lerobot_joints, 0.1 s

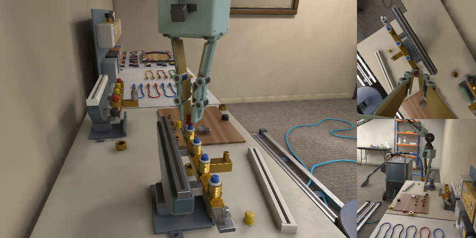R joints -8 58 67 0 55 -42, 1005 141 175, 0 0 -100, 77 -64 0, 15. Torso joints 191. Base. Camera 1117 659 379, -15 -91 -39, -99 16 1
{"j1.pos": -8.2, "j2.pos": 57.9, "j3.pos": 67.1, "j4.pos": 0.0, "j5.pos": 55.0, "j6.pos": -41.8, "grip.pos": 9, "t1.pos": 191.1, "forward.pos": 0.0, "left.pos": 0.0, "turn_left.pos": 0.0}

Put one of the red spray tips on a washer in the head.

{"j1.pos": -8.2, "j2.pos": 58.2, "j3.pos": 67.1, "j4.pos": 0.0, "j5.pos": 54.7, "j6.pos": -41.8, "grip.pos": 7, "t1.pos": 191.1, "forward.pos": 0.0, "left.pos": -0.2, "turn_left.pos": 0.0}
